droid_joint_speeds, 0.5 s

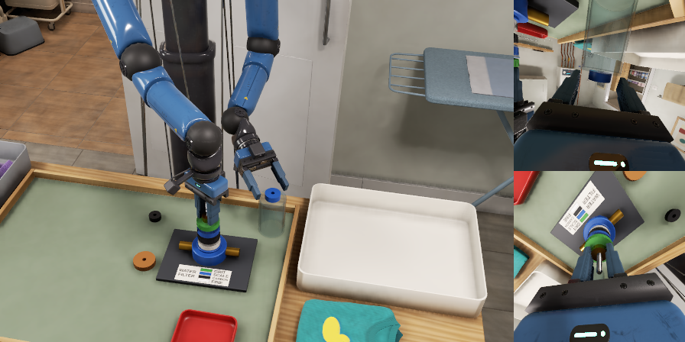R joints -32 45 47 0 -92 -105, 589 106 156, 0 -1 -100, -68 -74 0, 26. L joints -14 -21 106 -66 -42 75, 477 256 142, 84 42 -34, -45 89 0, 68. Torso joints 832. Base. Camera 1611 207 1134, -77 1 -64, 0 100 1

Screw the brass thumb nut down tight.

[0.00, 0.01, -0.02, 0.00, 0.00, 2.01, 1.00, 0.04, 0.03, -0.03, 0.03, 0.04, -0.04, 0.28, 0.000, 0.000, 0.000, 0.000]
